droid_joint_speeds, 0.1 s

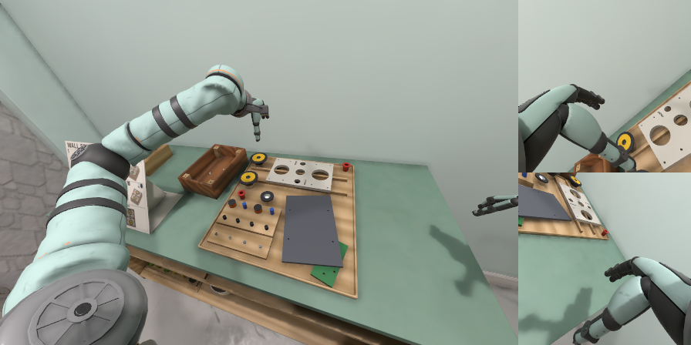R joints 65 60 -32 94 105 -84 22, 597 -203 150, -4 6 -100, 73 69 1, 81, tips 13 -10 103, 18 89 104, 3 90 105. L joints 71 85 -35 108 84 -90 86, 603 353 281, 25 1 -97, -93 -28 -25, 81, tips 13 10 103, 18 -89 104, 3 -90 105. Torso joints 163. Base. Head 34 29. Camera 193 52 525, 59 49 -64, 55 -83 -13

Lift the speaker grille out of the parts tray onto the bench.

[0.20, -0.38, -0.34, 0.16, -0.54, 0.09, 0.81, 0.01, 0.000, 0.000, 0.000, 0.000, 0.000, 0.000, 0.000, 0.000, 0.000, -0.16, -0.18, -0.24, 0.38, -0.20, -0.20, 0.71, 0.00, 0.000, 0.000, 0.000, 0.000, 0.000, 0.000, 0.000, 0.000, 0.000, 0.000, 0.000, 0.000, 0.00, 0.00, 0.00]
